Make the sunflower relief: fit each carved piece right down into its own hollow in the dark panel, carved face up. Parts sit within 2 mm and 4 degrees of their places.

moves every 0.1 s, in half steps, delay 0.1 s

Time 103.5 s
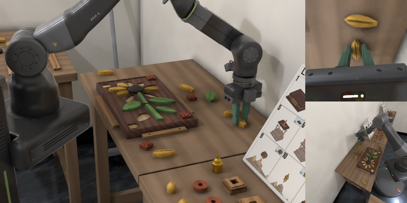C526 R569668561500600500589500545024e500549570

hold
hold
R497482501
R496460502
R489432507501502498500
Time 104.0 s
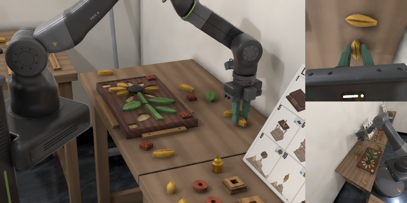C526 R569664561500600500589500545024e498546570

R477414517500506500500
R450422538500512500500
R424446560500520500500
R411470571500526500500
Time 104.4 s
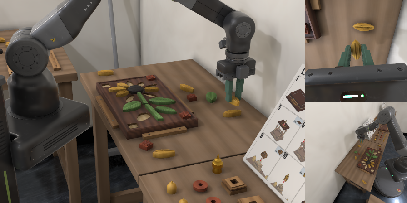C526 R559649569501600500593499536024e486532573

R406488575502528501500
R405498577501528503500
R405498577499526502500
R406498575500526500500
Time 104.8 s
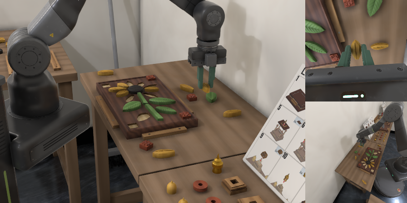C526 R538648586500600499599500516024e473523581

R404498574502528501500
R404498574502528501500
R405498577502528501500
R405498577502528501500
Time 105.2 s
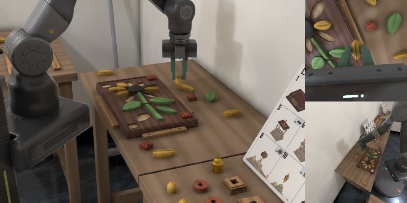C526 R518648603500600500600500495024e460517589

R406500575500526500500
R406504575500526500500
R410514573502524501500
R427528559502516501500
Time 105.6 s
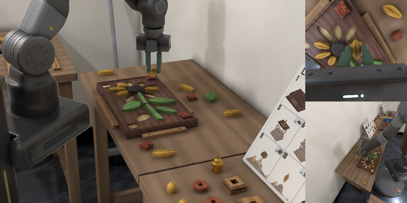C526 R497649619501600499597499475024e449515596

R448540542502508501500
R472540521502504501500
R490532506
R498518499
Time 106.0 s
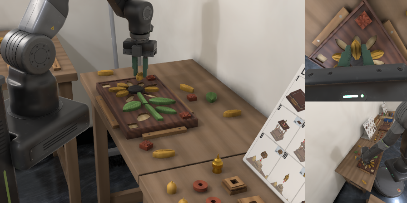C526 R490657625500600500596500471024e449518604

hold
hold
hold
R500502500
R502506501
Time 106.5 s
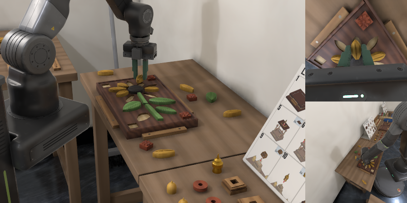C526 R490658625500600500596500471024e450519604

R502508501
R500510500
R498510499
R498510499
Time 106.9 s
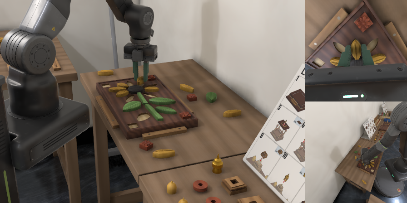C526 R491661625500600500596500471024e452520606

R498510499
R498510499
R498510499
hold
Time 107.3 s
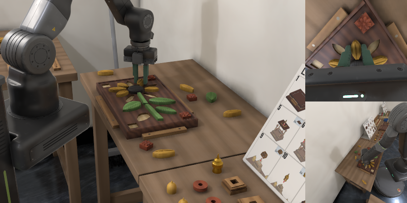C526 R491663625500600500596500471024e453522608

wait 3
R498498499500500500514
R498498499500500500507
hold
R499496497
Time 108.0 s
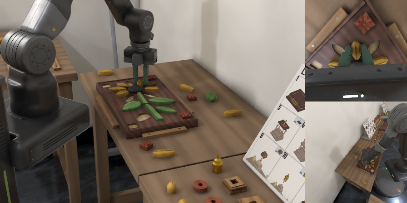C526 R491663625500600500596500471036e453522608

hold
hold
R498496499
R498490499
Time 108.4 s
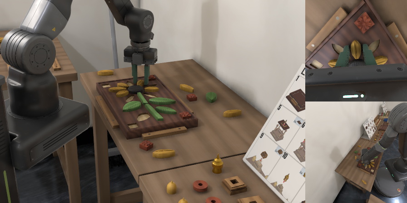C526 R491663625500600500596500471031e453522607

R498478499
R504466498
R527452490500498500500
R556446484500496500500
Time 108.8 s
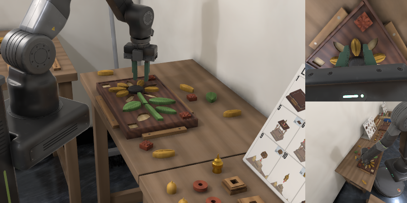C526 R492657625500600500596500472031e450518602

R583458476500492500500
R601476468500490500523
R610490466500490500500
R610498466498490499500
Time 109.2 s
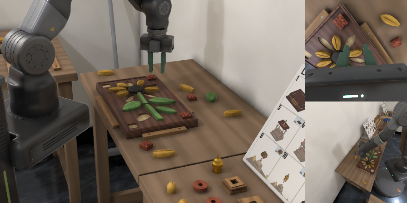C526 R511650619499600500597501477031e459520597

R610500466498488499500
R609500468501488498500
R607506467501490498500
R600514467499492497500
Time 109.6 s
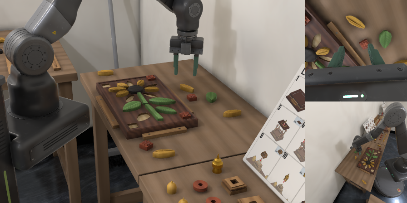C526 R536650612499600501599501486054e474528594

R581526475498494499500
R557536482500496500500
R528534491501498498500
R506526497
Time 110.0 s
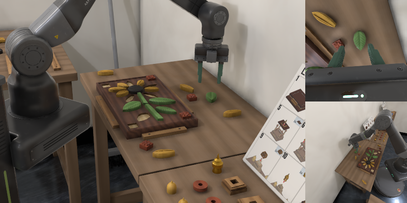C526 R552657607499600500600501490054e484537594

R498514499
R498504499
hold
hold
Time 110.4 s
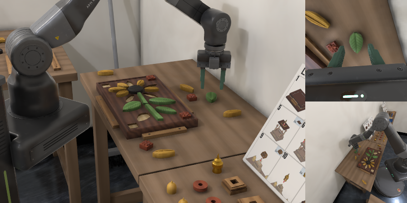C526 R553660607500600500600500490054e485538594

R497512501500498500500
R497526501
R499532502
R498530499
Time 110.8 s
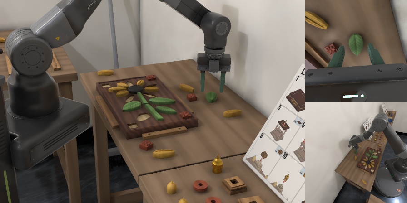C526 R553665607499600500600501491054e487541595

R498522499
R498510499500500500478
R496504500
hold
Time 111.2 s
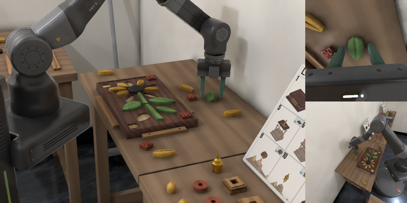C526 R553668607499600500600501491054e489543596

R498500499
hold
hold
hold
R498498499499500497493
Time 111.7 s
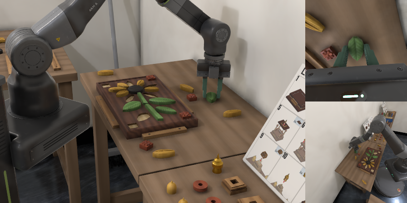C526 R553668607499600500600501491037e489543596

R498498499499500497504
R497498501500500500500
hold
hold
